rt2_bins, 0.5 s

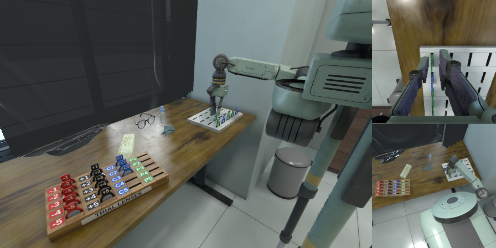R 561 -258 111, 0 1 -100, 99 -11 0, 18. Base. Camera 237 523 451, 49 -75 -44, -83 -55 2

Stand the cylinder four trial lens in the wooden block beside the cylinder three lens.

0 117 63 115 128 128 130 217 128 128 128
